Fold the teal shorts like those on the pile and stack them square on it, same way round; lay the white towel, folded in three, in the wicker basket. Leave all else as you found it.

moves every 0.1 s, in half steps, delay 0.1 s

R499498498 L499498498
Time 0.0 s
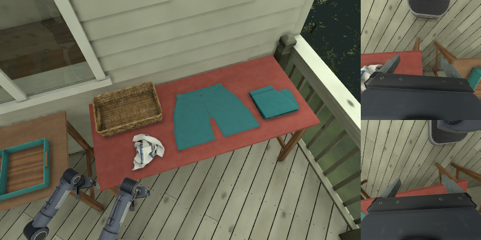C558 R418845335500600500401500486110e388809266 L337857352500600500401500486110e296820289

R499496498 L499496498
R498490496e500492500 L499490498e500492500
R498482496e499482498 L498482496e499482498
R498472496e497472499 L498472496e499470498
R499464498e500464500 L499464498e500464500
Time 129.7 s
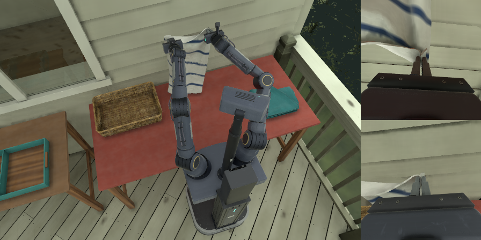C558 R524755564473532591596500528004e601775478 L463755546473534590404500471005e482743414

R513552451487500496500 L514554450484500495500
R515550447484500495500 L515552447485500497500
R517550446484500495500e532504492 L516550444487498496500
R516550444484498495500e532506492 L517550442487498496500
R516550444487498496500e531504491 L516550444487500496500
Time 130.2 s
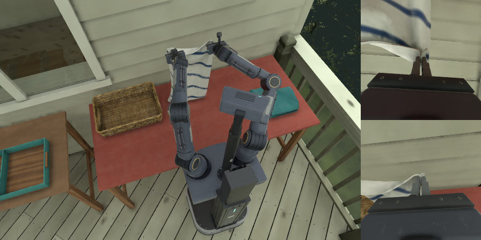C558 R528769551475544586596500528004e610775475 L467768534474546585404500471005e481739404

R516550444487500496500e528502490 L514550445487500496500
R515552443487500496500e527504491 L516552444484500495500
R514552445486500494500e525504492 L516552444484500495500
R515552447486500494500e522504491 L515552447486500494500
R514552450484500495500e523506492 L515554447487500496500
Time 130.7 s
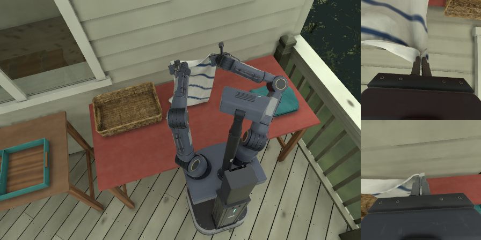C558 R531781539476553581596500528004e616775472 L471780522476556579404500472005e479737397

R514552450485500497500e521508493 L514554448487500496500
R514552450487498496500e520506494 L514552450487498496500
R515554447486498494500e520508494 L514554450484498495500
R516552449484500495500 L516552449485500497500
R514552450485500497500 L514552450487500496500
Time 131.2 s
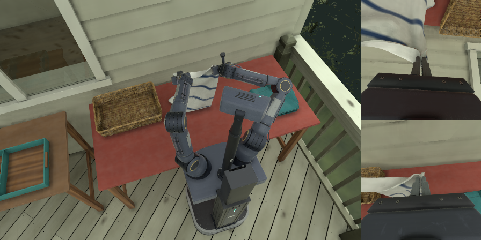C558 R535795527478564574596500528004e622777470 L474794509478567571404500471005e477736391

R514552450487500496500 L514552450487500496500
R514552450487500496500e514512497 L514554450486500494500
R514552448486500494500e512514501 L514554450486500494500
R513552451486500494500 L514552450487500496500
R513548455487498496500 L515546454487500498500
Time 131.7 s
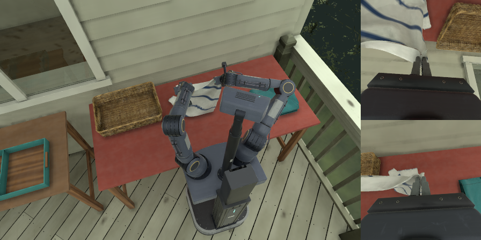C558 R539810513481574564596500528004e627779469 L478810495482577562404500472005e474737387

R511542460489498497500 L511540460489500497500
R510532468492500497500 L508532469489500497500
R506522477494500497500 L506522477
R502510487 L502512486
hold
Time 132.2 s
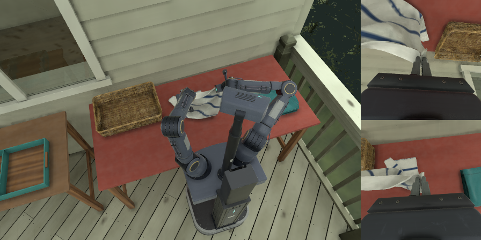C558 R541819505483580558596500528004e628780468 L481819487484582556404500472005e473737386

hold
R501498497500500500500
L501498497
hold
R499498498
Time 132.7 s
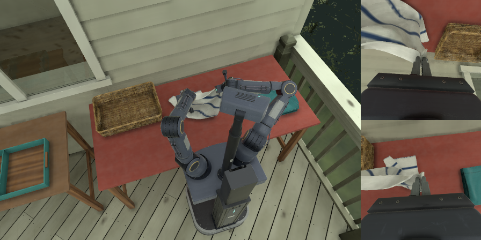C558 R541819505483580558596500528004e629780468 L481819487484581556404500472005e473737386

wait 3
R501498497
hold
hold
R499498498
hold
hold
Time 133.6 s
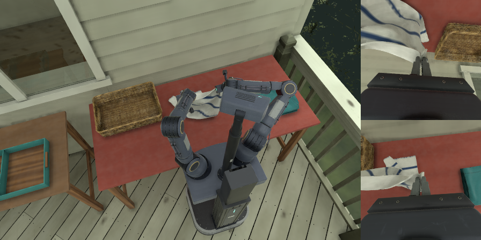C558 R541819505483580558596500528004e629780468 L481819487484581556404500472005e473737386

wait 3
L499498498
R498498501 L498498501 B499500500
R497498504 L497498504 B497500500
R497498506 L497498506 B496499500
R497498506e496508509 L497498506 B495499500
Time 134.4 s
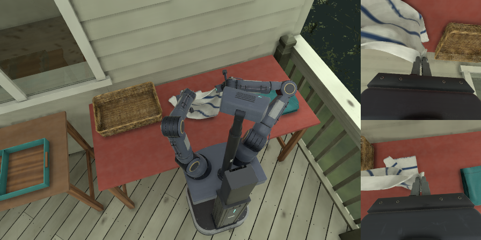C558 R541819505483580558596500528004e629780467 L481819488483582555404500472005e474737386

R494498510 L494498510 B493499500
R493498513 L493500513 B492499500
R491498514 L491498514 B490499500
R492498515 L491498518 B490499500
R490498521 L490498521 B488499500
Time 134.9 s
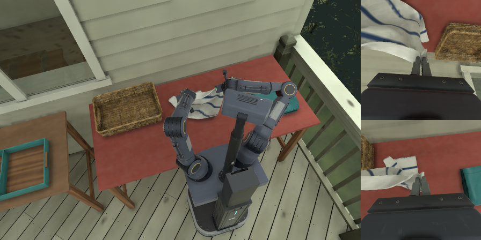C558 R541819505483580558596500528004e628781466 L481819488483582556404500472005e477737386

R489498522 L489498522 B487499500
R488500524 L490498523 B486499500
R487498523e486512516 L487498523 B485498500
R486498525 L486498525 B485498500
R488498529 L487500527 B484498500
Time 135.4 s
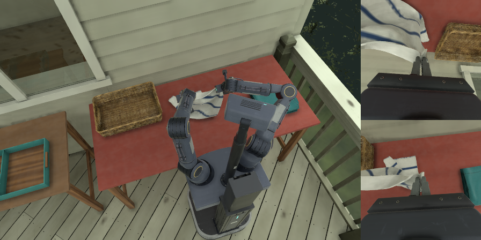C558 R541819505483580558596500528004e628783463 L481819488484581556404500472005e481737385

R487496527 L488498529 B484498500
R486498530 L484500531 B482498500
R486498530 L485496528 B482498500
R484498531 L486498530 B482498500
R486498530e481514516 L486498530 B483498500
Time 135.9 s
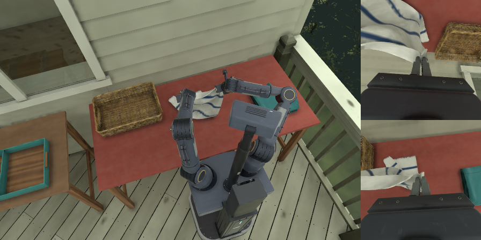C558 R541819506483580558596500528004e627784458 L481819488484582555404500472005e485739384

R485498532 L485500532 B482498500
R486498530 L484498531 B482498500
R485496528 L485498528 B482498500
R486498530 L485498528 B483498500
R486498530 L488498529 B483498500
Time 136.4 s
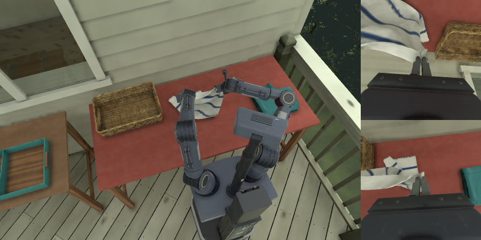C558 R541819505483580558596500528004e625786452 L481819488484582555404500472005e489741382

R486500530e480512513 L486498530 B483498500
R488498524e478512514 L487498527 B484499500
R488496524e481510512 L488498524 B485499500
R490498523e482506509 L487498523 B486499500
R489500522e482508509 L490498523 B487498500
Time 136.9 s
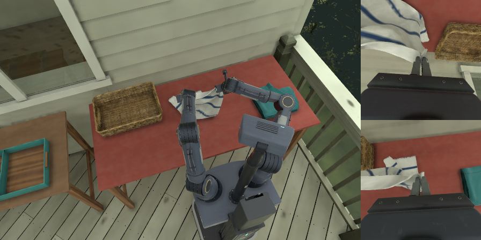C558 R541819506483580558596500528004e624788448 L481819488484582555404500472005e491743381

R491498518 L490498521 B488498500
R491496518 L491498518 B489498500
R492498515 L492498515 B490499500
R493498513 L493498513 B492499500
R493500513 L495500512 B493500500
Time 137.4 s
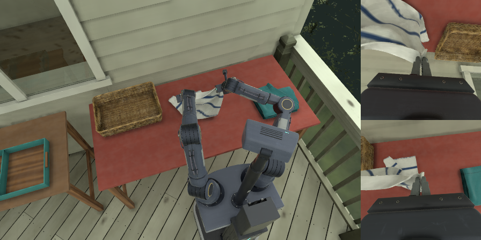C558 R541819505483580558596500528004e622789444 L481819488484581556404500472005e493746381

R494498510 L493498508 B494499500
R496496505 L496496505 B495500500
R498496501 L496498502 B496499501
R500498500 L501498502
hold
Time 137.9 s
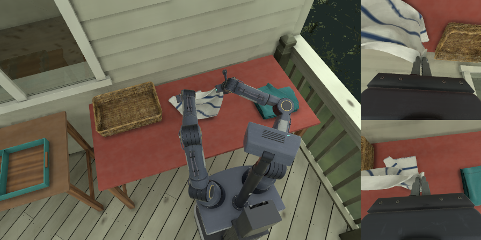C558 R541819505483580558596500528004e621789442 L481819488484582556404500472005e494747380

hold
R499498498
hold
hold
hold
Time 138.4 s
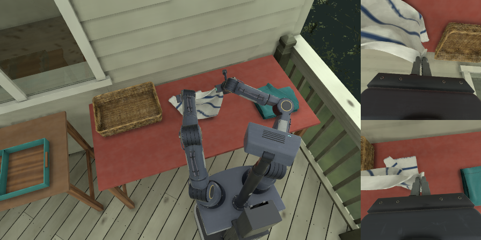C558 R541819506483580558596500528004e621789442 L481819488484581556404500472005e494747380

hold
hold
hold
hold
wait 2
R502506490 L502506490
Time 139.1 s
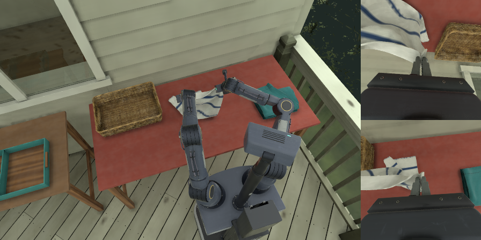C558 R541819506483580558596500528004e621789442 L481819488484581556404500472005e494747380

R505514479497500499500 L505514479497500499500
R510526468 L509526466
R513534460495500498500 L512534458495500498500
R516542449492498497500e526514498 L514542450492500497500
R518548443492498497500e526516498 L516548444492500497500
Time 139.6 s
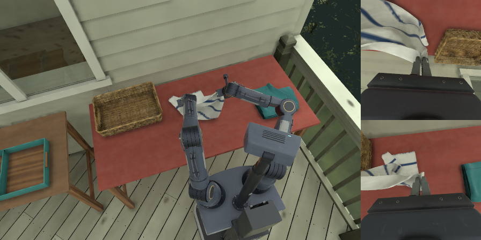C558 R543825499484581556596500528004e625790441 L483825481484583553404500472005e494746377

R519552441492500497500e528516497 L516552440492500497500
R517554442492500497500e525514496 L516552440492498497500
R516554440492500497500e523516497 L516554440492500497500
R517554442492500497500e521516496 L517554442492500497500
R517552442491500496500e521518498 L517554442492500497500
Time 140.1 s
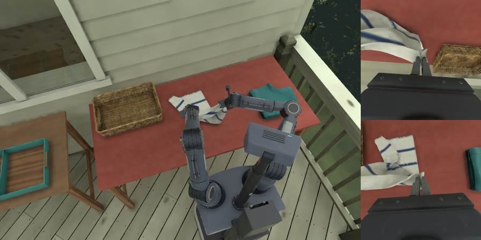C558 R548840483486585550596500528004e633794440 L487840465486587547404500472005e496744373

R517554442489498497500 L517554442492500497500
R517554442492498497500 L515554443492500497500
R518554443492500497500 L516554444492500497500
R518554443492500497500e513520500 L517556442492498497500
R516554444492500497500e513528502 L517556442492498497500
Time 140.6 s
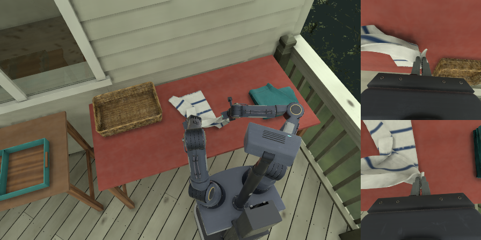C558 R552854469487589543596500528004e638798439 L491854451488591541404500472005e499743374

R516554444492500497500 L518554443492500497500
R516556444492500497500 L515554443492500497500
R516554444492498497500 L515556443492500497500
R516556444492498497500e508528503 L516556444492500497500
R516556444492500497500e505532504 L516556444492500497500
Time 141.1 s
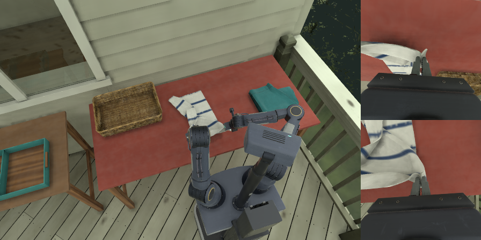C558 R556868456489592537596500529004e640804439 L495868437490593534404500472005e504746378

R515558443492500497500e503536505 L516556444492500497500
R516554444494500497500e498532505 L515556447494500497500
R517556446494500497500e498536505 L515558447494500497500
R515556447492500497500e500538504 L514558445492500497500
R515558447492498497500e497542504 L516556444492500497500
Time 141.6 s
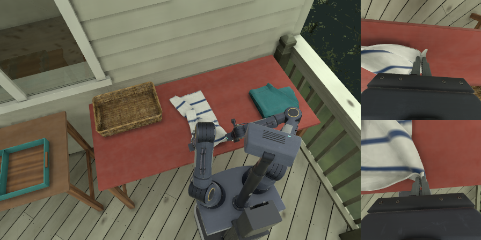C558 R560883442491595531596500528004e640813441 L499884424492596528404500472005e512752387

R514550452495498498500e499540503 L515550451494500497500
R512544458495500498500 L512544458495500498500
R509534466495500498500 L508536467495500498500
R505524475 L506524477
R502512486 L502512487
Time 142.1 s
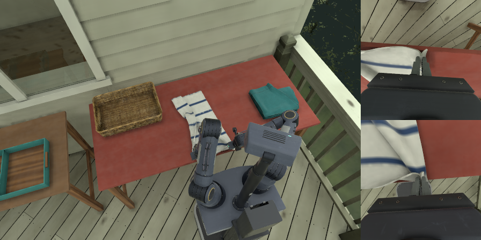C558 R563894433492596527596500528004e640821441 L502894415493597524404500472005e518760396

hold
R501498497
hold
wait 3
L500500500
hold
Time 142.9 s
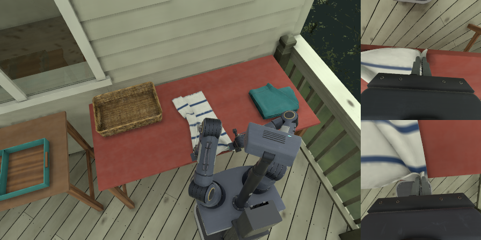C558 R563895432492596527596500528004e640821441 L502895414493597524404500472005e518760396

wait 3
R499498498500500500540 L501500497500500500540
R499498498500500500540 L501500497500500500540
R499498498500500500540 L499498498500500500540
R499500498500500500540 L499498498500498500540
R499500498500500500529 L499498498500498500540
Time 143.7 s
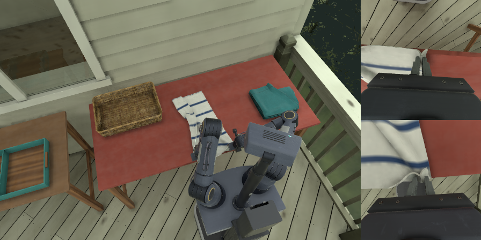C558 R563894432492596527596500528033e640821441 L502895414493597523404500472019e519761396

L499500498500500500529
hold
hold
hold
hold
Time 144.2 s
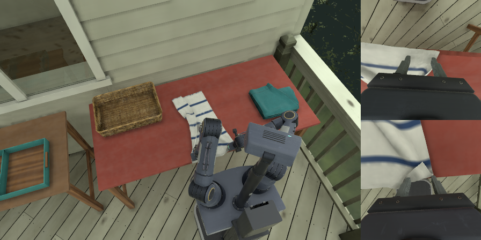C558 R563895432492596526596500528055e640821441 L502895414493597523404500472055e519761396

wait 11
R500484500497504499500 L499482498499504498500
R502466499495508498500 L497466499497508499500
R502454499494516497500e500472500 L495454498495514498500
R502452499492520497500e497478499 L493454499493520499500
R497458504490526498500 L491456505493528499500
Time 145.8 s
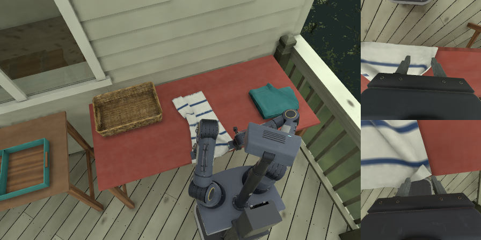C558 R564888432495597523598500521055e640816441 L502888414495598521402500479055e508752388

R497466506491530500500 L489466510493532499500
R495472512491534500500 L488472515496532500500
R495474516491534500500e492494502 L487476518496532500500
R492478520492534502500 L488478520494534501500
R491480522492534502500 L485480523494534501500
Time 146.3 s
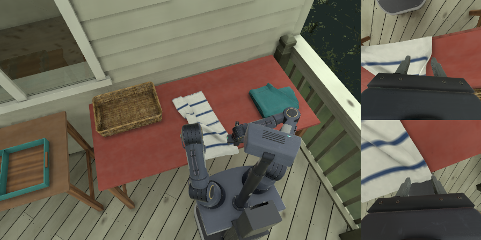C558 R563881435500599517600501496055e639813442 L499881418500599517400499503055e493749382

R491484525492532502500 L485482523494532501500
R491486527491532500500 L486486525496532500500
R491490527491534500500e489508506 L487490527496534500500
R491492527494534501500 L487494527494534501500
R492496524494532501500 L490496528495532503500
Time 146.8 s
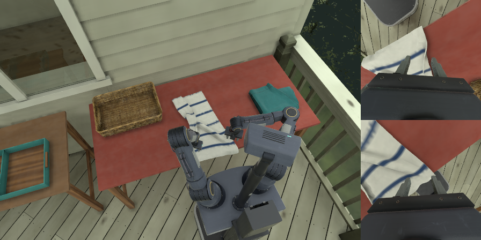C558 R561877442502600508594500467055e637813442 L496877424504599511406500533055e479751380

R492498524495532503500 L491496527496532502500
R491498522495532503500 L493498526496534502500
R491498522496532505500e496510502 L491500527496534502500
R490500523496532505500e495514503 L491502530499534503500
R490502523496532505500e495512503 L491502530499534503500
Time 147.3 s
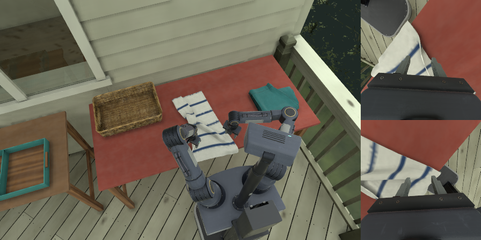C558 R558876449501600502579500439055e636815443 L493876433504600505421500562055e472757384

R490502523497530504500e493512504 L492502529499534503500
R490504523498532505500e496508502 L491502530497534504500
R489506526498532505500e495512503 L492506531497534504500
R489508526496532505500 L492508531497534504500
R486508525496532505500 L492508533499534503500
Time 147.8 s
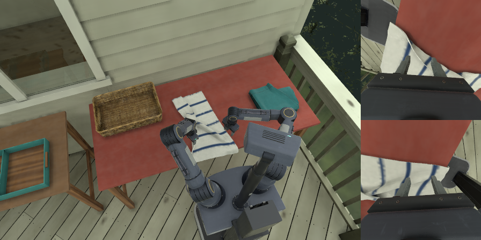C558 R556878456497600499559501420055e634817444 L491878441503600502443500582055e469763390

R486510525496532505500 L492510533499532503500
R487510523498528505500 L493510531499530503500
R488510520497524504500 L493510526499526503500
R491508514499518503500 L497508520499520503500
R494506510499512503500 L498506514499514503500
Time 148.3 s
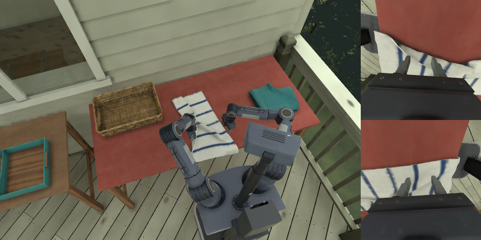C558 R552881462493600497537499407055e632819445 L489880449501600500467500594055e468769395

R498504505501506502500e500510500 L499502507
Re500510500
R499498498
hold
R499498498500500500496 L502500499502502499495
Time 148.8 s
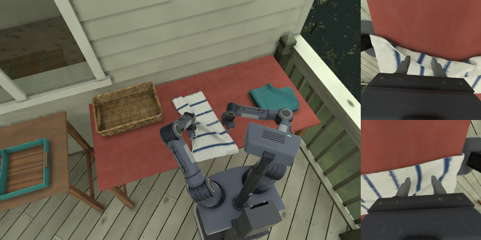C558 R552882463492600497533500406055e632820445 L489881451500600500471500596055e468770396

R499502498 L510500502
R500504500499498498500 L519500506500500500500
R499510503501496497500 L533502512
R498514505501496497500 L541506517500500500500
R497520506501494497500 L547510521
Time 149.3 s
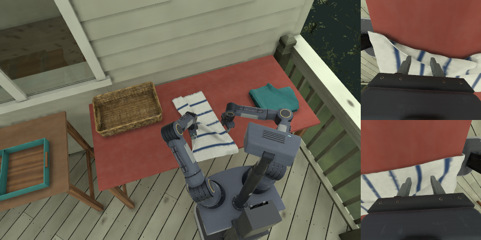C558 R552883464493600497535500406051e631821445 L494882453500600500472500596050e471771399

R497524506501494497500 L547514521
R498528505501494497500 L541518517
R498530505501494497500e492522502 L532524515
R497532506503494496500 L526530511
R497534506504496495500 L521538510
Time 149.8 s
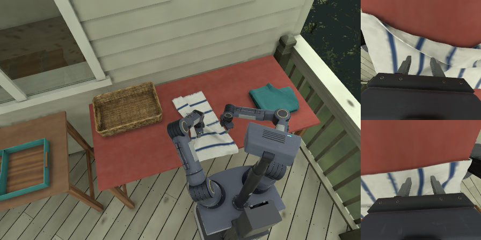C558 R551889466496600497539499408051e629824446 L504886457500600500472500596050e477775404

R497534504504496495500 L515542508
R499530503502496495500 L510542506
R500524500 L505536502
R498516501501498497500 L502526499
R499510498
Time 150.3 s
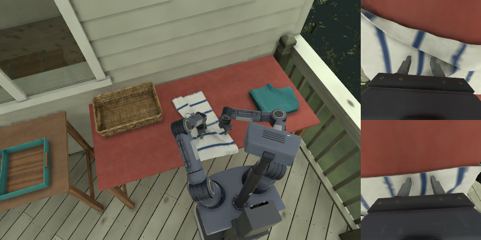C558 R551898467500600499543499409051e625827447 L507897459500600500472500596050e480783410

R499502498502500499500 L499502498
hold
L499500498
hold
hold
L495498498
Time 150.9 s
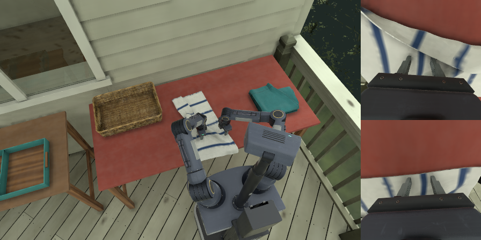C558 R551899467500600499543499410051e625827447 L507898459500600500472500596050e480784411

L488498495
L480498492
L475498491
L467498488
L461500486
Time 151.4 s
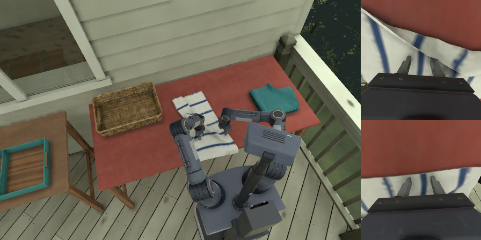C558 R551899467500600499543499410051e625827447 L502898458500600500472500596050e477783409

L460500487
L460500487
L461498486
L459500485
L461500486
